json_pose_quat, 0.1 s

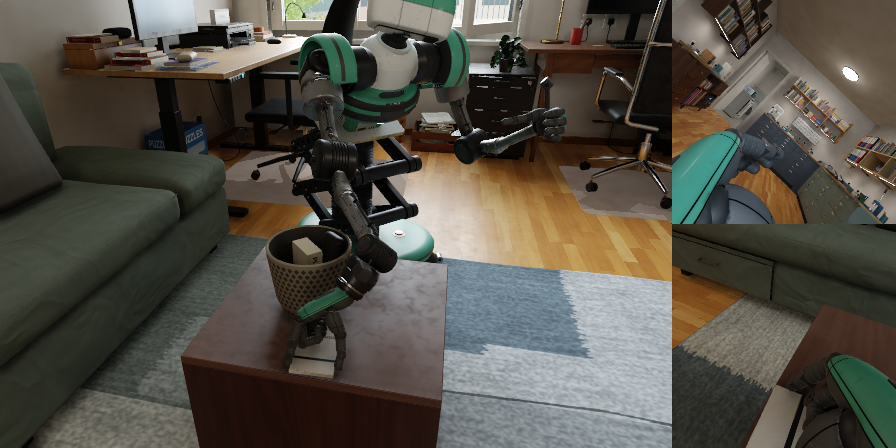R 703 -558 482, 39 -27 -88, -61 -79 -2, 50, tips 15 6 124, 15 98 126, 7 44 64, -10 42 57, -21 41 52. L 601 54 811, -9 -99 5, -96 8 -28, 96, tips 15 12 123, 21 -106 124, 4 -106 125, -13 -107 122, -28 -104 102. Camera 1265 -852 1071, -77 46 -45, 52 85 -1
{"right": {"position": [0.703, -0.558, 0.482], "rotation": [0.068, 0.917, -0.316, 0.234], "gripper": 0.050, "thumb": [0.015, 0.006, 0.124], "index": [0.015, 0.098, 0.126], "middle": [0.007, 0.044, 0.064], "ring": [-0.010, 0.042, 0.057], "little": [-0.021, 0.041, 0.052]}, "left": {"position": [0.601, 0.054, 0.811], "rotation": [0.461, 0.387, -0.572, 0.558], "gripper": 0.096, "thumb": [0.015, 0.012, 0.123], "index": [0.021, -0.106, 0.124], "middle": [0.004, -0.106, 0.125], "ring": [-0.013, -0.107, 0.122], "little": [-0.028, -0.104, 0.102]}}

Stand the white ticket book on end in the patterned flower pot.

{"right": {"position": [0.729, -0.525, 0.483], "rotation": [0.053, 0.935, -0.251, 0.247], "gripper": 0.035, "thumb": [0.015, 0.010, 0.124], "index": [0.014, 0.093, 0.127], "middle": [0.007, 0.045, 0.065], "ring": [-0.010, 0.043, 0.058]}}
